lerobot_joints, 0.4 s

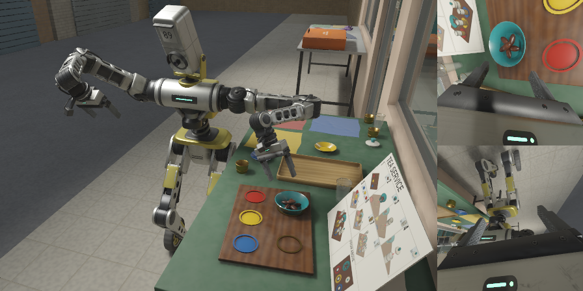R joints -46 142 52 82 153 -112 40, 369 -217 265, -57 17 -81, -10 -98 -14, 110. L joints 61 92 -55 127 -115 100 15, 346 465 110, 19 46 -87, -25 -83 -49, 85. Torso joints 291. Base. Camera 1401 568 755, -85 -27 -45, -31 95 0
{"right_j1.pos": -45.6, "right_j2.pos": 142.4, "right_j3.pos": 52.1, "right_j4.pos": 81.6, "right_j5.pos": 153.1, "right_j6.pos": -111.9, "right_j7.pos": 40.4, "right_grip.pos": 100, "left_j1.pos": 60.8, "left_j2.pos": 91.8, "left_j3.pos": -55.4, "left_j4.pos": 126.9, "left_j5.pos": -115.2, "left_j6.pos": 99.7, "left_j7.pos": 14.5, "left_grip.pos": 78, "t1.pos": 290.9, "forward.pos": 0.0, "left.pos": 0.0, "turn_left.pos": 0.0}

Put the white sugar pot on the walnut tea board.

{"right_j1.pos": -45.6, "right_j2.pos": 142.4, "right_j3.pos": 52.1, "right_j4.pos": 81.6, "right_j5.pos": 153.1, "right_j6.pos": -111.9, "right_j7.pos": 40.4, "right_grip.pos": 100, "left_j1.pos": 63.0, "left_j2.pos": 100.2, "left_j3.pos": -53.8, "left_j4.pos": 123.5, "left_j5.pos": -107.5, "left_j6.pos": 96.2, "left_j7.pos": 20.0, "left_grip.pos": 78, "t1.pos": 290.9, "forward.pos": -0.1, "left.pos": 0.0, "turn_left.pos": 0.0}
